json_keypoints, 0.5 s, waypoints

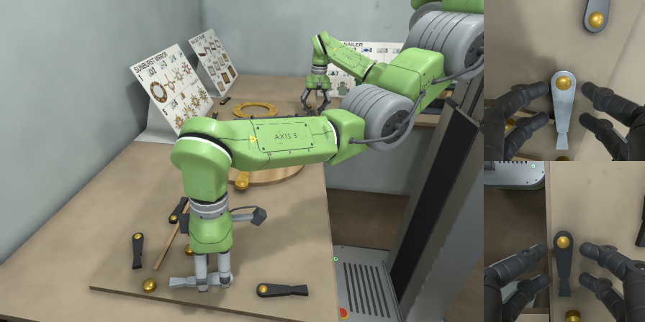R 305 -352 855, 0 0 -100, 100 3 0, 31, tips 18 -23 147, 18 24 147, -18 23 147, -18 -24 147. L 508 482 854, 0 0 -100, -26 97 0, 32, tips 19 24 147, 18 -24 147, -18 -24 146, -18 25 146. Base. Camera 398 822 1304, 15 -84 -52, -98 -17 0
{"right": {"points": [305.4, -352.8, 975.3, 279.8, -353.3, 855.3, 330.7, -351.5, 855.2], "thumb": [18.4, -23.2, 146.8], "index": [18.4, 23.7, 146.7], "middle": [-18.4, 23.4, 146.7], "ring": [-18.4, -23.6, 146.5]}, "left": {"points": [508.9, 481.8, 974.4, 501.6, 507.1, 854.4, 515.2, 456.4, 854.4], "thumb": [18.8, 24.2, 146.6], "index": [18.4, -24.2, 146.7], "middle": [-18.4, -24.4, 146.3], "ring": [-18.4, 24.6, 146.2]}, "base": [0.0, 0.0, 0.000]}

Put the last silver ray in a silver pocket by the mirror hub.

{"right": {"points": [305.5, -352.9, 975.3, 280.3, -353.2, 855.3, 330.6, -351.4, 855.3], "middle": [-18.4, 23.3, 146.8], "ring": [-18.4, -23.8, 146.3]}, "left": {"points": [509.9, 481.5, 956.4, 502.6, 507.7, 836.2, 517.7, 453.5, 836.6], "thumb": [18.8, 26.2, 146.6], "index": [18.4, -26.2, 146.7], "middle": [-18.4, -26.4, 146.2], "ring": [-18.4, 24.9, 146.1]}, "base": [0.1, 0.0, 0.000]}
